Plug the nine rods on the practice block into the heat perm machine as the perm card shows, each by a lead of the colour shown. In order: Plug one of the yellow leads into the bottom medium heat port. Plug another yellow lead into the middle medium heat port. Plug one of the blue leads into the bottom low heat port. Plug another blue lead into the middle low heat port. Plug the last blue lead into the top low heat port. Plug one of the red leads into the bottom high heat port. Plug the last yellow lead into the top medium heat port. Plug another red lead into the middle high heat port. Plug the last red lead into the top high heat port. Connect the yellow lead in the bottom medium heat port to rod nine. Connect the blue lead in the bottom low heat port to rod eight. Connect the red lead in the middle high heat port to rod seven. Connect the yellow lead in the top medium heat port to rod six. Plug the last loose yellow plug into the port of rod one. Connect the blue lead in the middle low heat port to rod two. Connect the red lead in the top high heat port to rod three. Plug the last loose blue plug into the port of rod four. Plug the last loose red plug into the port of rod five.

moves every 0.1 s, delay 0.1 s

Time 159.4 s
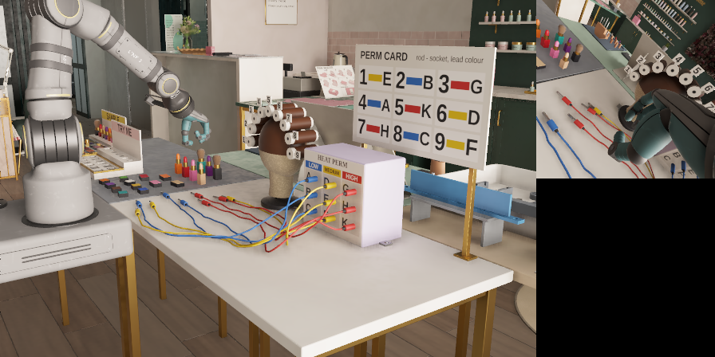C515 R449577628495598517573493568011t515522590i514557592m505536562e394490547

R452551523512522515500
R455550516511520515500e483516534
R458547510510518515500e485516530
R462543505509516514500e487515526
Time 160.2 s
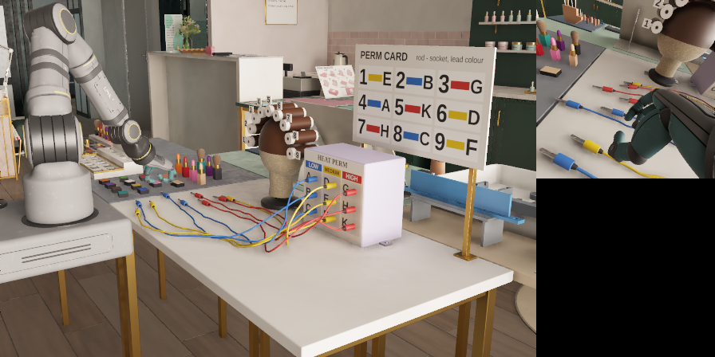C515 R422606637478588542594508533011t515522590i514557592m505536562e384500567

R494507499
hold
hold
R501500499500500501500
hold
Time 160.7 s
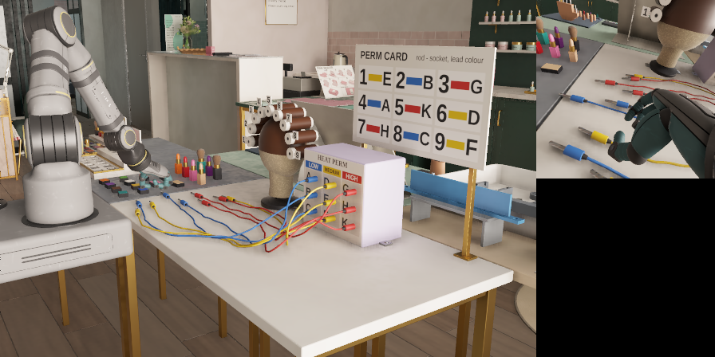C515 R419608637476586544595512530011t515522590i514557592m505536562e383501569

hold
R499511503501498498500
R497522506502496495500
R496529508502494495500
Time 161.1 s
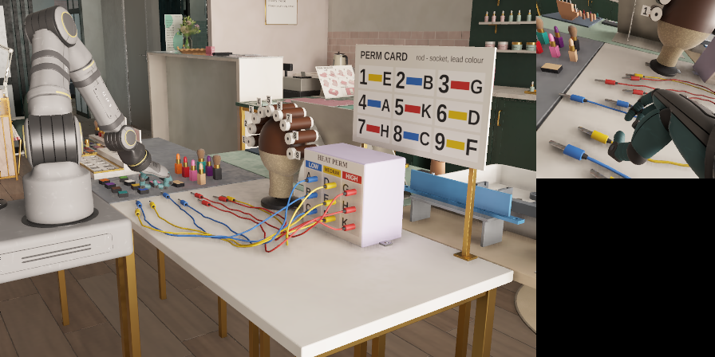C515 R419609637475586545595512530011t515522590i514557592m505536562e383501570

R496529508502495495500
R496524507501496497500
R496520507
R497517507
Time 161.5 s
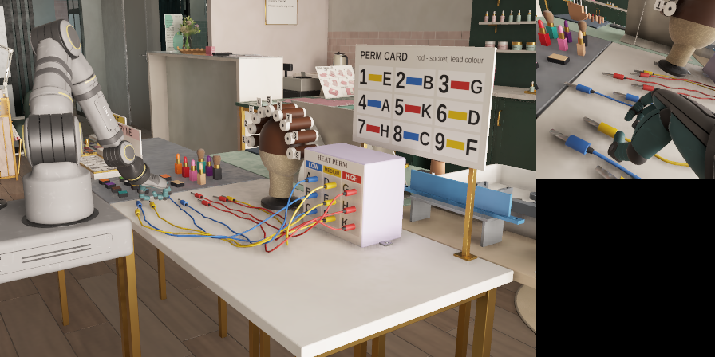C515 R417619640478587545593505536011t515522590i514557592m505536562e382510579

R497516507t500503500i501497500
R498512505501500497500t500505500i501495500
R499507502502500495500i501495500
R500502500503500494500i500495500
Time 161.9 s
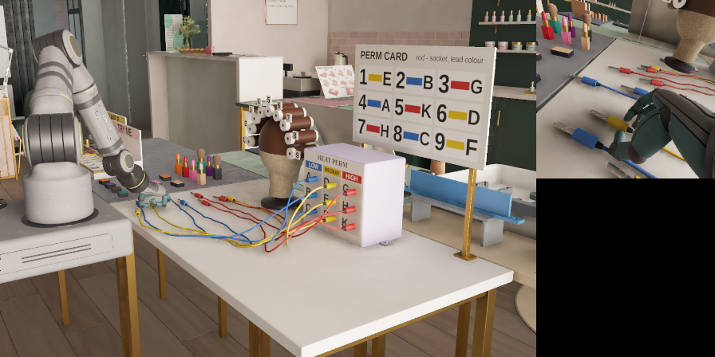C515 R416624642478587545593505536008t515524591i515554592m505536562e381514582

R500500500503500494500i500496500
R501499500t500499500i500499500
R502496500t500507496i501492495m500500499
R504485498500503499500t501516492i503484490m500500497e492492491
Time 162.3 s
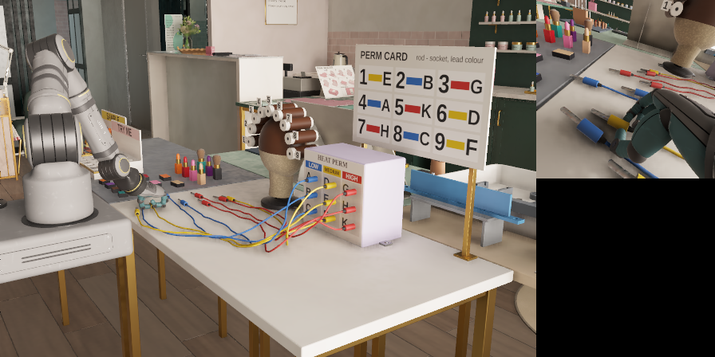C515 R416624642484587547593497537005t515526591i515550592m506536562e376516583

R507471497500506500500t502518490i504483489e489483482
R514457494500513500500t501513494i502488493m500500497
R520449491500519500500t501508496i501492496m500500497
R527449488500523501500t501507497i501493497
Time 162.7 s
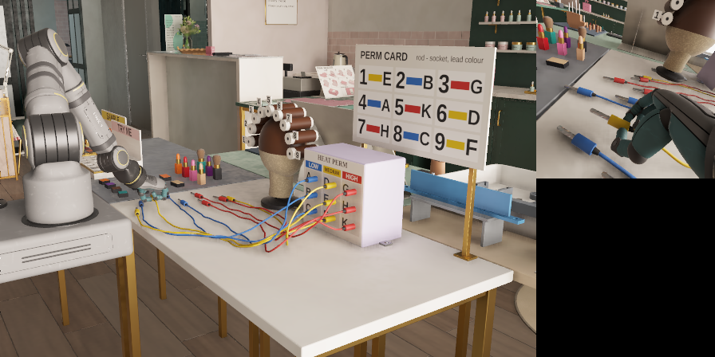C515 R418617642487587548595497531001t515528590i516548591m506536559e373512578

R531452487500524501500t501508496i500492496m500500497
R537458486501525501500t501509496i502491495
R542463484502525501500m500500497
R548469482502525500500t501510496i502490495
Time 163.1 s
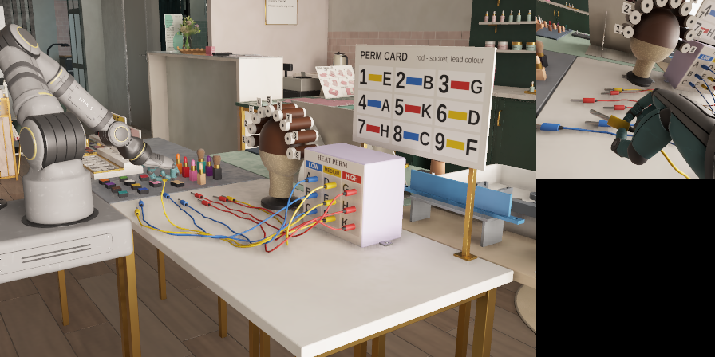C515 R429602637499587549600498505002t514527590i515548591m506536556e359512570

R553475479501525500500t501510495i501490494
R556480478500526500500t501508496i500492495m500501499
R556481477500526500500t501504499i500495498m500501499
R556481477500526500500t501503499i501496498
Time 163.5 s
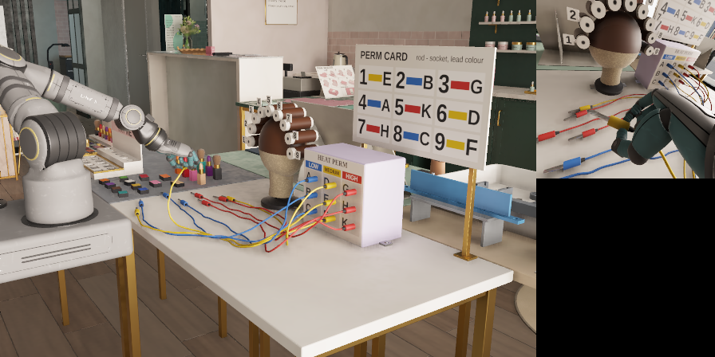C515 R445593631513586549597499477002t514527590i515548591m506537554e353523573

R557481476500525500500m500501499
R557482477500525500500
R557482477500525500500
R557483478500525500500
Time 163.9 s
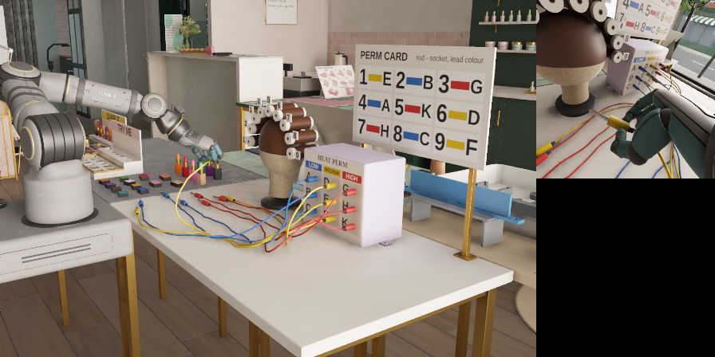C515 R464587624526586543587499450004t514526590i516548591m506538553e358531583

R557486478500524500500t500505498m500500501
R555492481500523500500t500506497i501495497
R552499484500520500500t500507497i501494497
R546504488500517500500t501508497i501493496
